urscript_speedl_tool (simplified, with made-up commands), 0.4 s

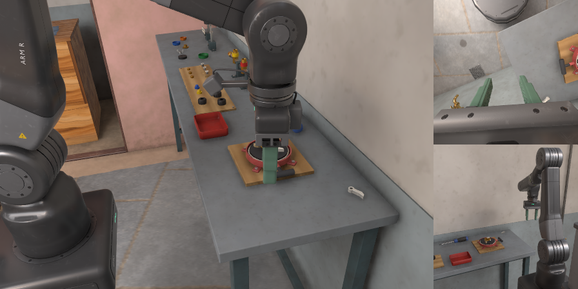R 67 342 467, -1 100 -1, 9 1 100, 50. Base. Camera 542, -3 53 84, 100 6 0

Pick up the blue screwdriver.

speedl(in_tool([-0.025, 0.268, 0.050, 0.00, 0.00, 0.64]), a=5)
rq_move(140)
set_base([0.000, 0.000, 0.000])
